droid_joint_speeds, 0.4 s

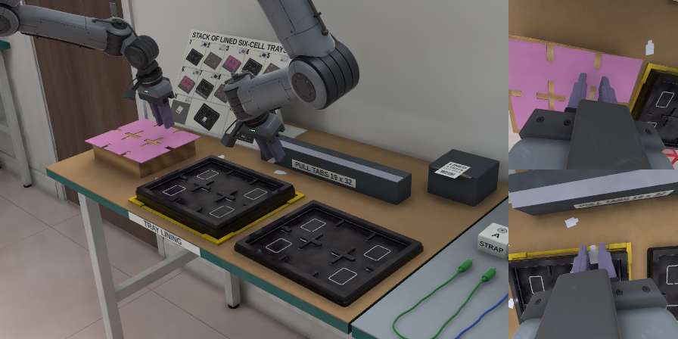R joints 11 32 -82 104 29 -65 53, 300 -78 94, 45 3 -89, 7 -100 0, 19. L joints -27 40 -13 113 -38 -56 70, 267 300 102, 21 0 -98, 0 -100 0, 24. Torso joints 653. Base. Camera -727 -1087 732, 62 66 -42, 70 -71 -7

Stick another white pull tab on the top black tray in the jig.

[-0.16, 0.00, -0.16, -0.03, 0.21, -0.02, 0.08, 0.81, 0.00, 0.00, 0.00, 0.00, 0.00, 0.00, 0.00, 0.75, 0.000, 0.000, 0.000, 0.000]
